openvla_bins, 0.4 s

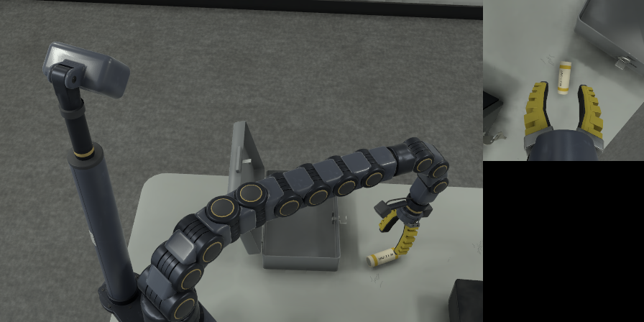R 324 161 1466, -31 73 60, -35 -68 64, 46. Camera 1277, -3 -68 -73

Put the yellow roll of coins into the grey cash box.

123 150 150 128 128 128 129
